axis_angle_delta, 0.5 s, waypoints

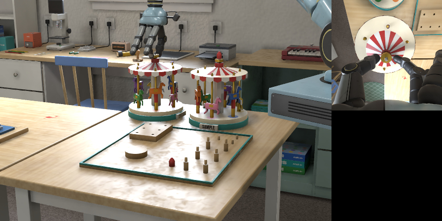R 876 2 256, -2 5 -100, -32 95 5, 36, tips 0 -31 175, 30 124 157, 0 28 178, -30 122 160. Base. Camera -646 1410 575, 70 -67 -26, -70 -72 -1

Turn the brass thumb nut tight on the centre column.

position: 0.0 0.0 0.0; rotation: 0.00 0.00 1.00 51.8; gripper: 3.6; thumb: 0.0 0.0 0.0; index: 0.0 0.0 0.0; middle: 0.0 0.0 0.0; ring: 0.0 0.4 -0.4
base: 0.0 0.0 0.0
